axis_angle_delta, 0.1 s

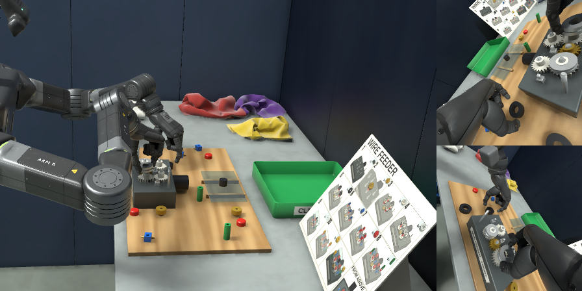R 456 0 108, 9 0 -100, 79 60 7, 20, tips 15 22 124, 14 70 126, 7 45 63, -10 43 56, -22 41 51. L 533 189 48, 0 0 -100, -84 54 0, 32, tips 15 -14 124, 15 -80 125, 7 -44 74, -10 -40 66, -21 -39 60. Base. Camera 340 -1445 762, 19 91 -38, 98 -18 8

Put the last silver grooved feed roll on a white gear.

right position: -0.1 0.0 -0.5; rotation: 0.04 -1.00 -0.03 2.1; gripper: 0.5; thumb: 0.0 1.8 -0.5; index: 0.3 -1.9 -0.5; middle: 0.0 0.0 0.0; ring: 0.0 -0.1 0.0; little: 0.1 -0.1 0.1
left position: 0.0 0.0 -0.5; rotation: 0.96 0.29 -0.04 0.1; gripper: 3.2; thumb: 0.0 0.0 0.0; index: 0.0 0.0 0.0; middle: 0.0 0.0 0.0; ring: 0.0 0.0 0.0; little: 0.0 0.0 0.0
base: 0.0 0.0 0.0
